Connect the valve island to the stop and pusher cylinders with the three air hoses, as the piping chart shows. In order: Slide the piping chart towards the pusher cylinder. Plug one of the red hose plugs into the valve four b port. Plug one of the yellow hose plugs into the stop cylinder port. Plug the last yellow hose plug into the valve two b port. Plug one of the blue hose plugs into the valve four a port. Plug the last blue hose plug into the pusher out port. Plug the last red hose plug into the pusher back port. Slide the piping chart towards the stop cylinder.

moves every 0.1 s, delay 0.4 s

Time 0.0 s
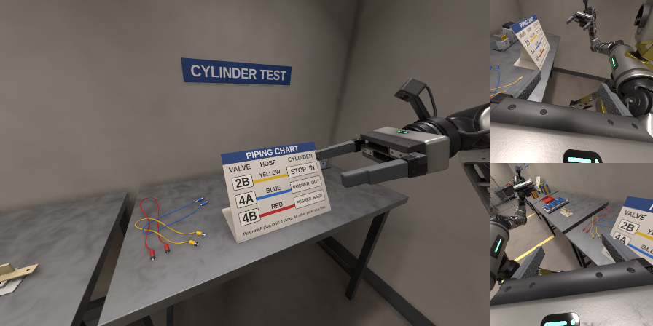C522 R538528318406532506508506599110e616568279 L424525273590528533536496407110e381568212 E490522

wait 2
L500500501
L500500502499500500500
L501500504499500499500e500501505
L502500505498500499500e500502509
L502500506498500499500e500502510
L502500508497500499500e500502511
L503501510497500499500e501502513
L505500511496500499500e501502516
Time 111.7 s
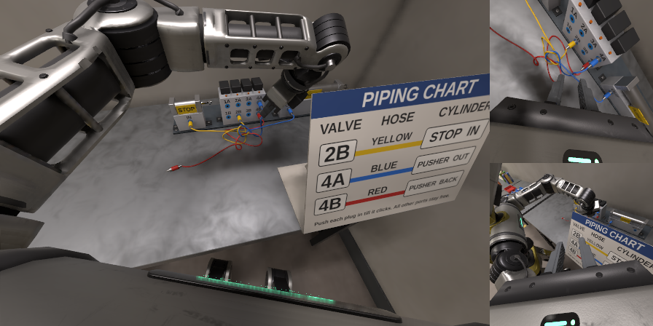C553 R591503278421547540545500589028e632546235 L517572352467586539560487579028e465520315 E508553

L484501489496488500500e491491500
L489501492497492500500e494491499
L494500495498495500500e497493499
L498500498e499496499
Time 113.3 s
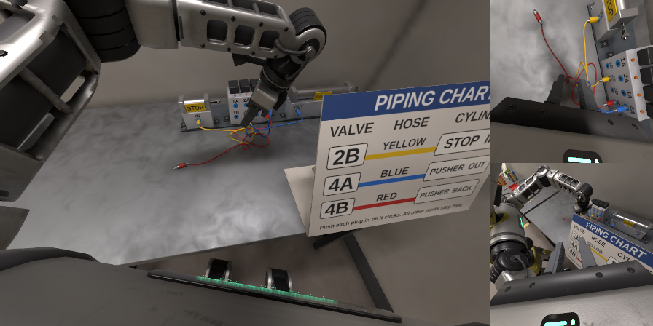C553 R591503278421547540545500589028e632546233 L502573341456589512526500597028e460511315 E508553

B500500564
L500500500 B500500555
B500500543
B500500528
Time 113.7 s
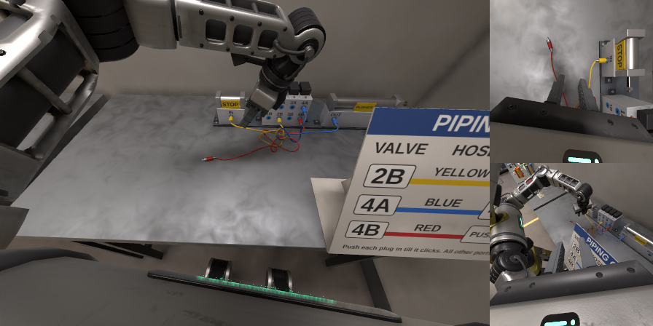C553 R591503278421547540545500589028e632546235 L502573341456589512526500597028e458511315 E508553

R501500499 L501500500
L502500500
R501500499
hold
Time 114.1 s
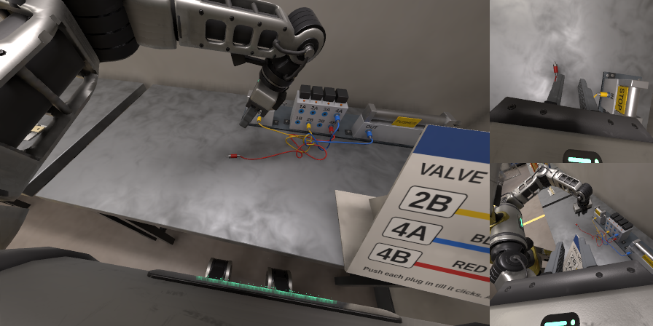C553 R591503278421547540545500589028e632546234 L502573341456589512526500597028e459511315 E508553

hold
hold
hold
hold
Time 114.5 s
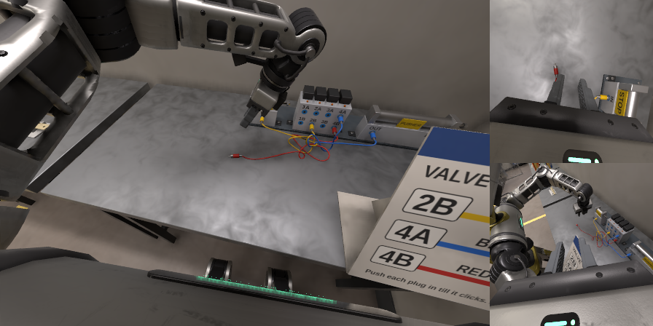C553 R591503278421547540545500589028e632546235 L502573341456589512526500597028e458511315 E508553

hold
hold
hold
hold
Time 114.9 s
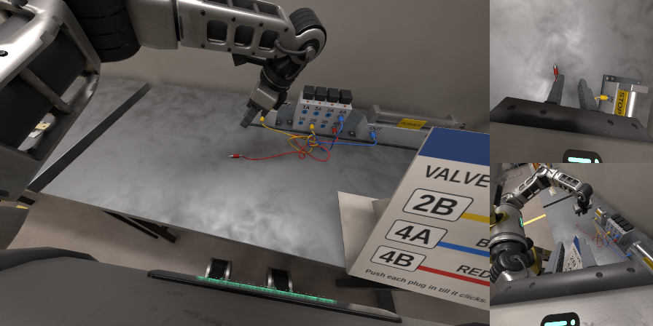C553 R591503278421547540545500589028e632546235 L502573341456589512526500597028e458512315 E508553

hold
hold
hold
hold
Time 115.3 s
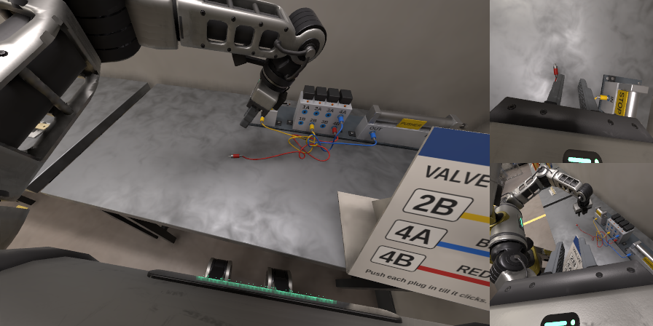C553 R591503278421547540545500589028e632546235 L502573341456589512526500597028e458511315 E508553

hold
hold
hold
hold
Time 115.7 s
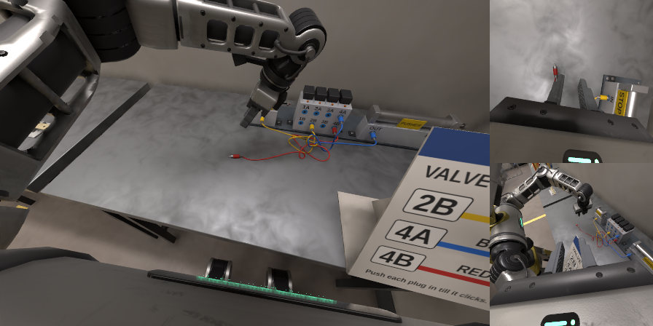C553 R591503278421547540545500589028e632546235 L502573341456589512526500597028e458511315 E508553

hold
hold
hold
hold
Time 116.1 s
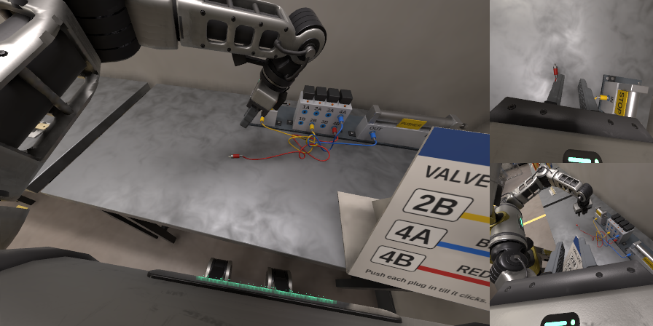C553 R591503278421547540545500589028e632546235 L502573341456589512526500597028e458511315 E508553

hold
hold
hold
hold
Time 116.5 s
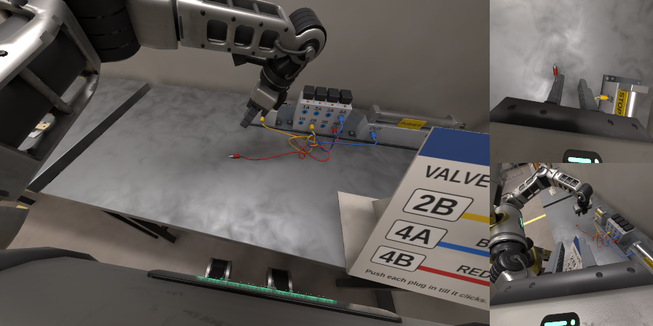C553 R591503278421547540545500589028e632546235 L502573341456589512526500597028e458511315 E508553

hold
hold
hold
hold
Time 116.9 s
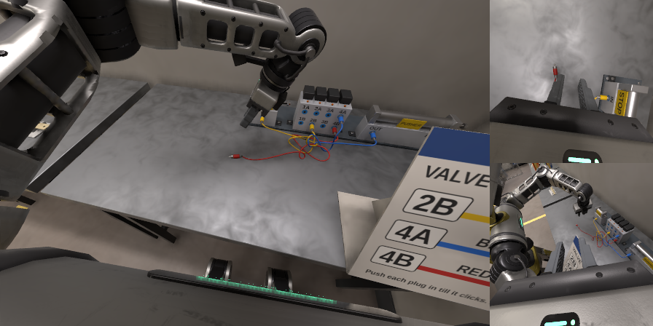C553 R591503278421547540545500589028e632546235 L502573341456589512526500597028e458511315 E508553

hold
hold
hold
hold
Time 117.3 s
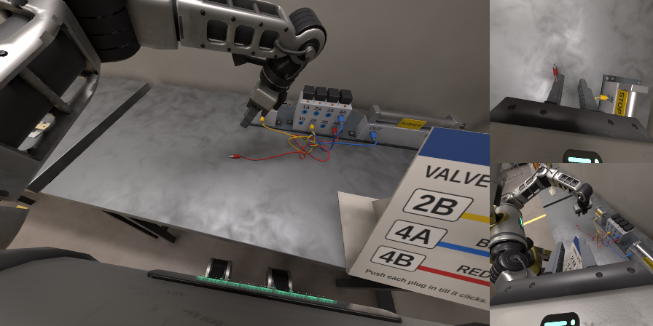C553 R591503278421547540545500589028e632546235 L502573341456589512526500597028e458511315 E508553

hold
hold
hold
hold
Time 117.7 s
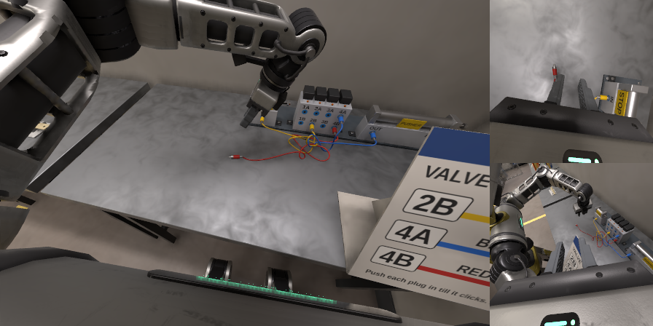C553 R591503278421547540545500589028e632546235 L502573341456589512526500597028e458511315 E508553

hold
hold
hold
hold
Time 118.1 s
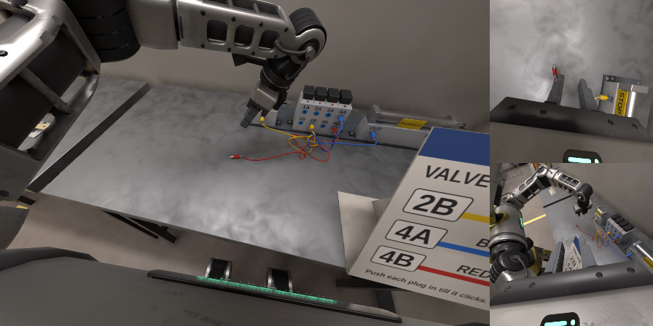C553 R591503278421547540545500589028e632546235 L502573341456589512526500597028e458511315 E508553

hold
hold
hold
hold
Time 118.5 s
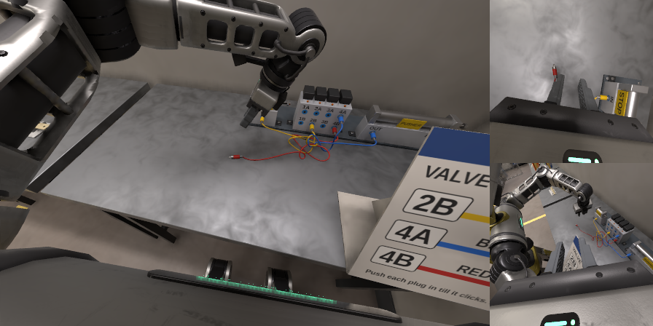C553 R591503278421547540545500589028e632546235 L502573341456589512526500597028e458511315 E508553

L502510492500497502500e507497498
L503521484501494503500e512500498
L504526480501493504500e514507499
L504526480501493504500
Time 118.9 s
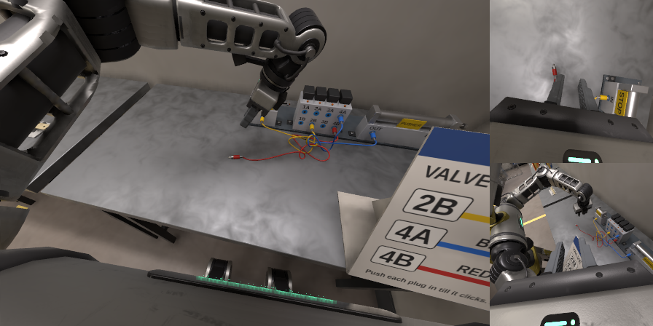C553 R591503278421547540545500589028e632546235 L502573341456589512526500597028e458511315 E508553

L503519485501495503500
L502512491500497502500
L501505496
L500502498500499500500
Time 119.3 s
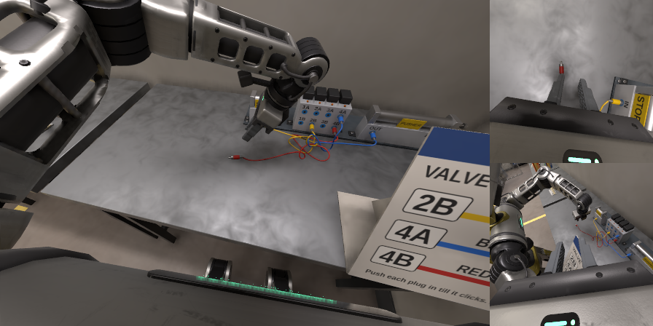C553 R591503278421547540545500589028e632546235 L503581335451587509518500598028e462512314 E508553

L500501499
hold
hold
hold
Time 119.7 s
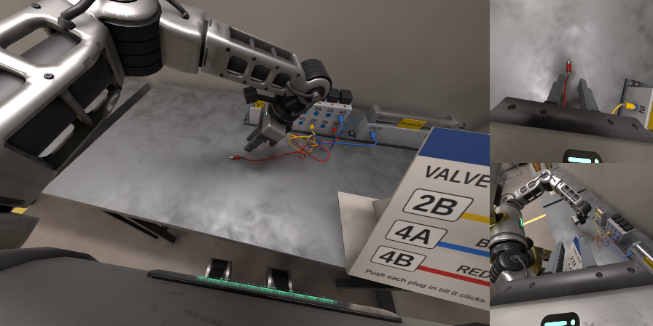C553 R591503278421547540545500589028e632546235 L504586331449585507514500599028e466516314 E508553

hold
hold
hold
L498502500500496500500
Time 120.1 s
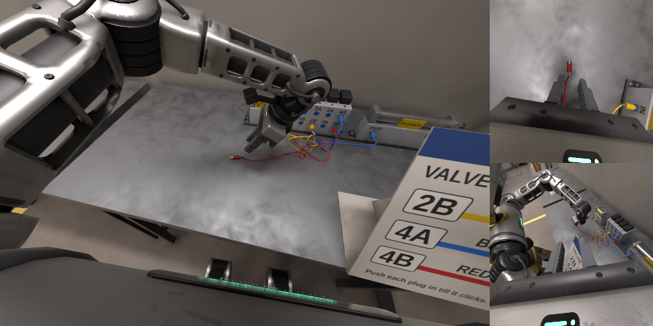C553 R591503278421547540545500589028e632546235 L504586331449586507514500599028e465516314 E508553

L495504500500492500500e500499500
L493507501500488500500e500496499
L492510500500486500500
L489516500500490500500
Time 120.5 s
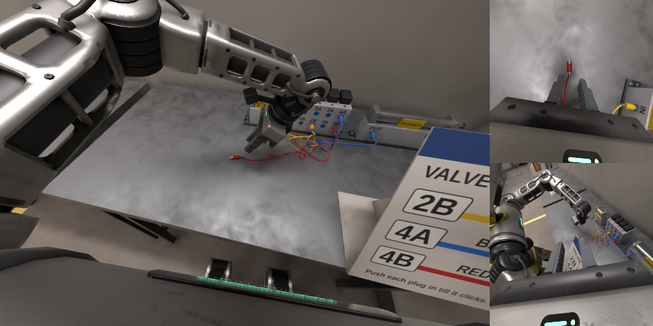C553 R591503278421547540545500589028e632546235 L504586331449586507513500599028e465516314 E508553

L486521500500495500500e494504502
L486521500500498500500e497497500
L489517500e499498500
L493513499e499500500
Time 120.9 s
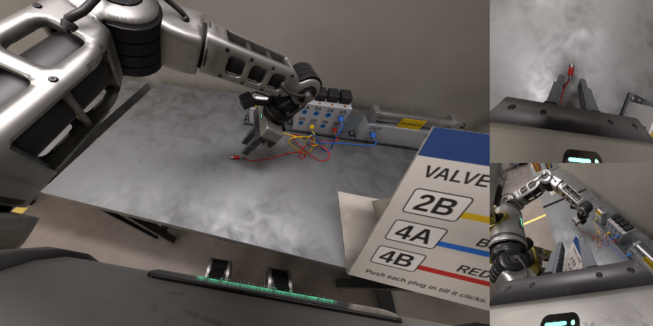C553 R591503278421547540545500589028e632546236 L502589331448586499498500600028e465516314 E508553

L495509499e500500500
L497505500e500499500
Le500500500
hold
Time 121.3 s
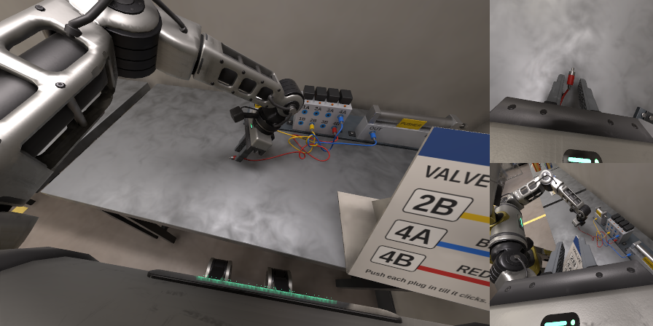C553 R591503278421547540545500589028e632546235 L496598331448586496493500600028e464516315 E508553

L500500500500500500472
hold
hold
hold
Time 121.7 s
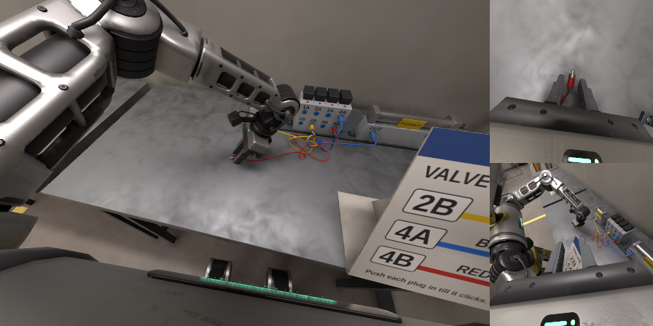C553 R591503278421547540545500589028e632546236 L495600331448586496493500600028e464516315 E508553

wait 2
L500488501
L499475504500501499500
L497466511500507498500
L495463517499513497500
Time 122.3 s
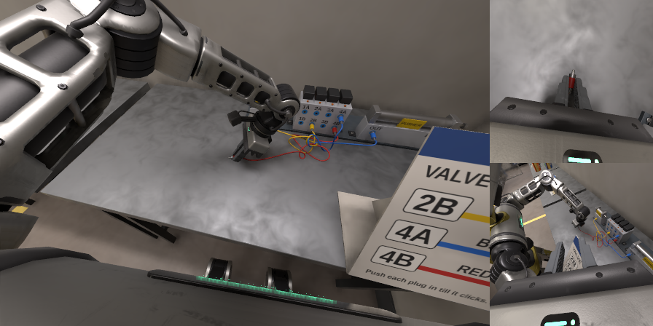C553 R591502278421547540545500589028e632546235 L495600331448586496493500600011e464516315 E508553

L494462522499516497500
L494464524500517497500
L494464525500517496500
L494465525499517496500
